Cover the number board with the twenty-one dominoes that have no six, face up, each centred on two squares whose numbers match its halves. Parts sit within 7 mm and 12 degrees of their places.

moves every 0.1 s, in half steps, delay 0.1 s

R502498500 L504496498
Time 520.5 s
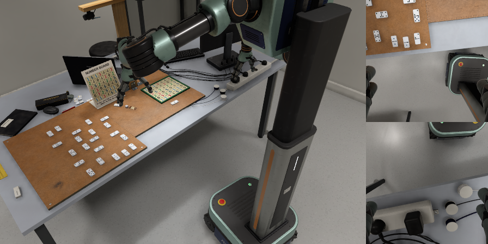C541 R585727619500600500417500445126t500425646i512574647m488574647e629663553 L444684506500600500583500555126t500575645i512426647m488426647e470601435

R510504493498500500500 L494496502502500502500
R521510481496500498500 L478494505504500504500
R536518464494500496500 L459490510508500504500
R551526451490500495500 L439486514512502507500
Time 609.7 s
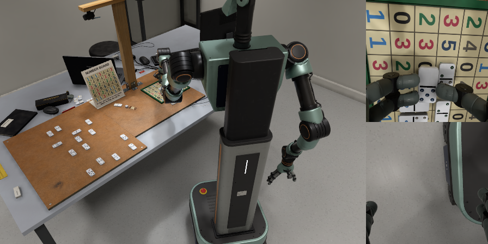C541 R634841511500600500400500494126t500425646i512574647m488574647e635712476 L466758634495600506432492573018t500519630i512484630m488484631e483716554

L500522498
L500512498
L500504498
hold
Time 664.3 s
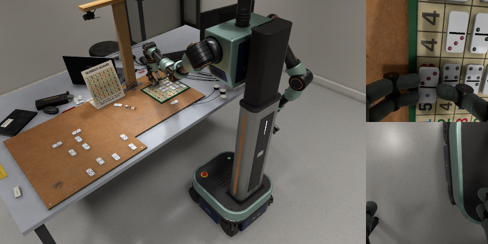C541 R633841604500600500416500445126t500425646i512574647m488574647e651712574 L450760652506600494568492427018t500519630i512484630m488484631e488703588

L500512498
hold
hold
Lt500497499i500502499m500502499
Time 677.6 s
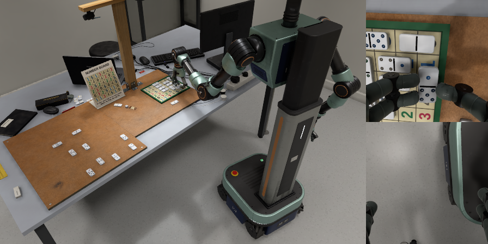C541 R689841586500600500408500460126t500425646i512574647m488574647e703712554 L489756633496600504568506427018t500519630i512484630m488484631e529720565

L500528502
L500522500
L500514498
hold
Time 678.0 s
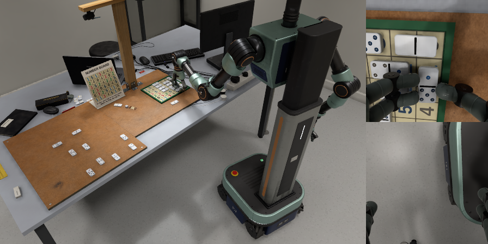C541 R690841586500600500408500460126t500425646i512574647m488574647e703712554 L488762634496600504567505426018t500518630i512484631m488484631e530720565

hold
L502498500t500498499i500501499m500502499
L502496500t500499500i500501500m500501500
L500494498t500501500i500499500m500499500
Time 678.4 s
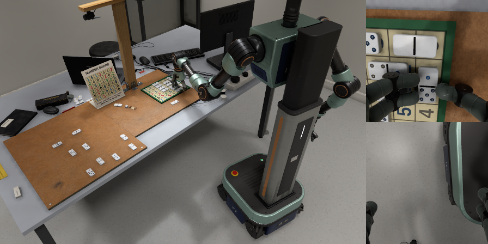C541 R690841586500600500408500460126t500425646i512574647m488574647e703712554 L489762634496600504567505426018t500518630i512484631m488484631e530720565

L500492498t500502500i500498500m500498500
L500488498t500504500i500496500m500496500
L498482498t500504500i500495500m500495500
L491480485500506500500
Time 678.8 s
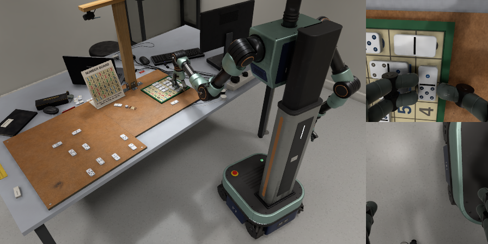C541 R689841586500600500408500460126t500425646i512574647m488574647e703712554 L488760634496600504567506426023t500521630i512481631m488481631e530720565

L480480469500514500500
L467484448500522500500
L456486431500528498500
L449490421498532498500
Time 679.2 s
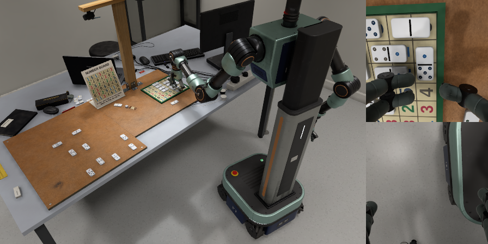C541 R690841586500600500408500460126t500425646i512574647m488574647e703712554 L483757625496600504558506419028t500523630i512478631m488478631e522719555

L443494414498534500500
L443498412498536500500
L445498415498536498500
L443498414500536498500
